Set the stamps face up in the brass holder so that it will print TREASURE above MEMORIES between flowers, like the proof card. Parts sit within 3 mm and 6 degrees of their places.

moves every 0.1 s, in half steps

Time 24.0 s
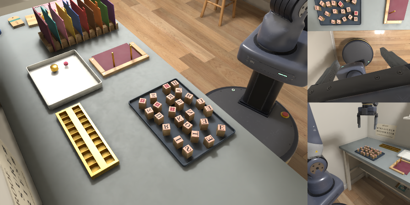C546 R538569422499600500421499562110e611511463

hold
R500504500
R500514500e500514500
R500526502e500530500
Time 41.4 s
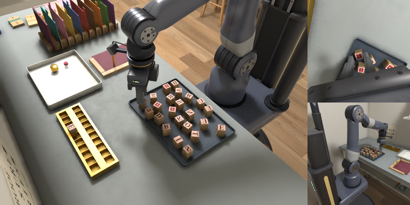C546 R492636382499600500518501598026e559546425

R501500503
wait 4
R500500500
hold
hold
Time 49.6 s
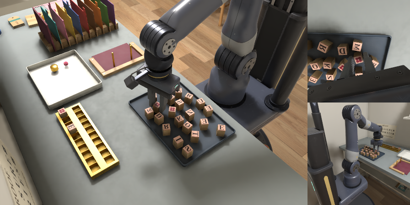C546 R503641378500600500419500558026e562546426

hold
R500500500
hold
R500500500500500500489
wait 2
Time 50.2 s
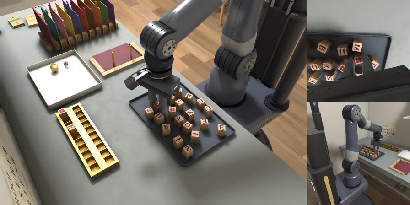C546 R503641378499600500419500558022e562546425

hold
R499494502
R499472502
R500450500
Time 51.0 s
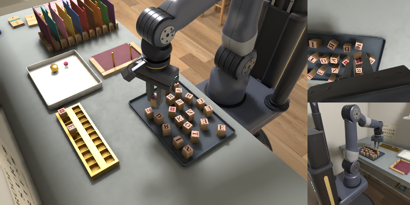C546 R501632376499600500416499554019e562546425

R444502430500450500500
R431502412500436500500
R425502405500432500500
R424502402497430501500
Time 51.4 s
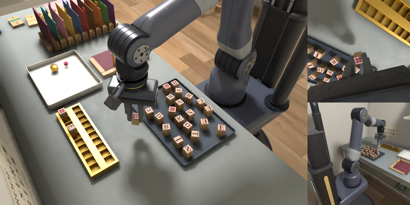C546 R486632357500600501400500509019e547551411

R424502407497432501500
R426500408499432502500
R435500417499440502500
R447500432499450502500
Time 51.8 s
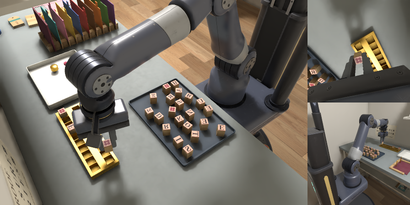C546 R471632337500600501408500461019e531563395

R459498452497462501500
R474498468498476499500
R487498486500488500500
hold
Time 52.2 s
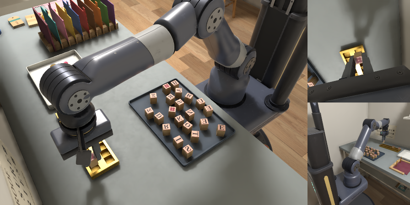C546 R464633329500600500418500443019e525571388

R502496501499500502500
R502498501
hold
R501500503
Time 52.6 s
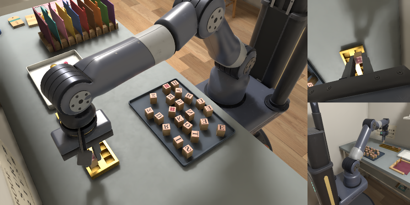C546 R464633329499600500418499443019e525570388

R500512504
R500526504
R502530505
R501526503
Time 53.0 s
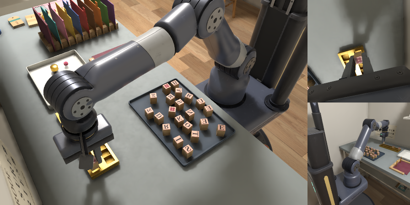C546 R464637329499600500418499443019e525571388

R501520503
R501516503
R501508503
hold
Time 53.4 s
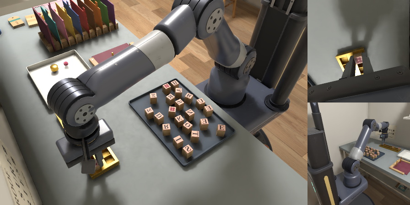C546 R464641329499600500418499443019e525571388

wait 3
R501498503
hold
hold
R501498503500500500510
R501498503500500500507
hold
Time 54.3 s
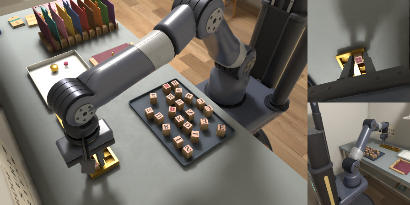C546 R464641330499600500418499443026e525571388

hold
R501488503
R501470503
R504462502
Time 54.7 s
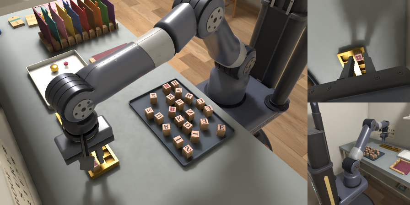C546 R464637330499600500418499443026e525570388

R509472505500502500500
R522484509500508500500
R541494517500514500500
R566498525500520500500
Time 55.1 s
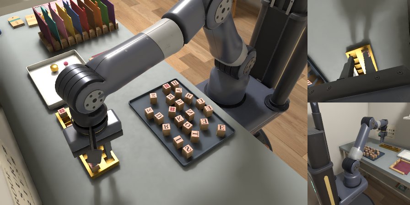C546 R471635332499600500414499449026e529566391

R586500533500528500500
R600500538500534500500
R604500538500534500500
R601500539500532500500
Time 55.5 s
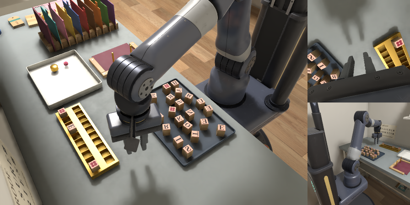C546 R492635340498600500404499472026e543555401

R601500539499532497500
R601502539499534497500
R604500538500534500500
R596498536500532500500
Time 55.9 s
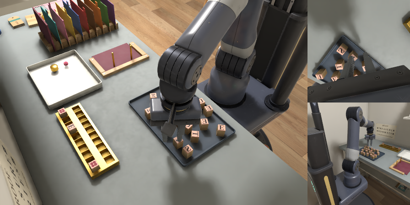C546 R515636348498600500400498496026e557548413

R583498532501526498500
R564500524501520498500
R544500516501514498500
R524498510501508498500
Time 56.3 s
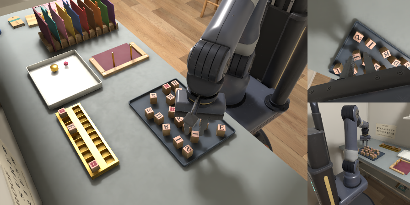C546 R527636352499600500401499510026e564546421

R509498505
hold
hold
R499500502
R499502502
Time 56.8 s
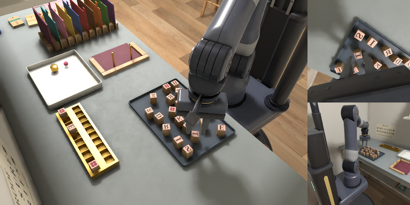C546 R528636353499600500401499511026e565546422

R500512500
R502524501
R502526501
R500520500
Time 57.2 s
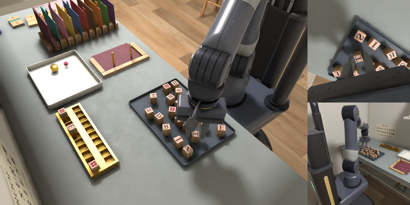C546 R528640352499600500401499511026e564546420

R500510500
hold
hold
hold
R499500502497500501489
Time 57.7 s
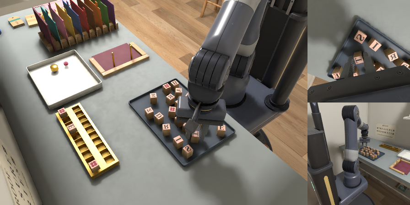C546 R528641352499600500401499511026e564546420

hold
R499498502500500500500
hold
R500484500
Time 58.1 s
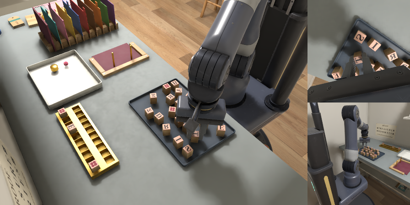C546 R528641352499600500401499511019e564546420

R500460500
R496450503500504500500
R491462504500508500500
R475478505500520500500
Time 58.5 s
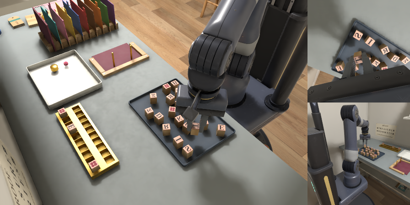C546 R526632353499600500401499515019e565546423

R451492508500538500500
R424500512500558500500
R397502517500578500500
R379500521500592500500
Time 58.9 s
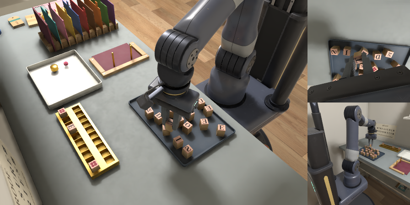C546 R508632356500600500421500561019e560547419

R375500523500596500500
R378502523499594502500
R376502522499596502500
R377500520499596502500
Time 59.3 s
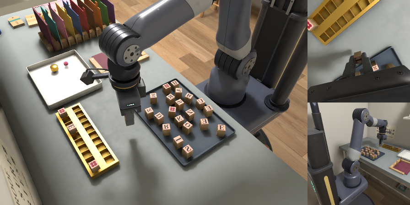C546 R481632360500600499481501598019e546551412

R379500521502594501500
R374502521502596501500
R376502522499596502500
R388500521499588502500
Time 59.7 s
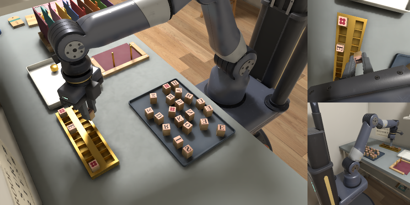C546 R454632365500600500551500586019e528559407

R403498517499576502500
R424498512499560502500
R448498509500542500500
R469498507500526500500
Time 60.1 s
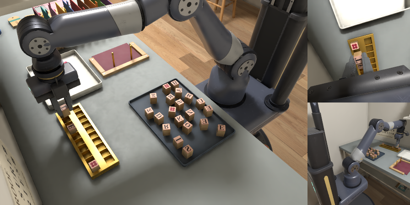C546 R439632367500600500581500559019e515569405

hold
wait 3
R502500501
hold
R503500499
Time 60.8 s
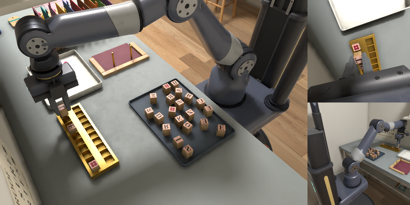C546 R438632367499600500582501557019e514570405

hold
hold
hold
R503514499
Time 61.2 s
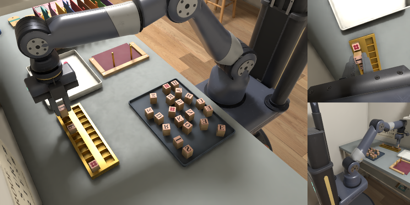C546 R438633367499600500582501557019e514570405

R503528499
R503530499
R502524501
R502520501
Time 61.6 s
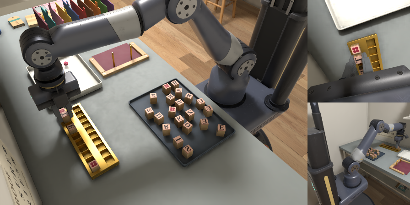C546 R438639366499600500582501557019e514570404

R502516501
R502508501
hold
hold
R501500503500500500510
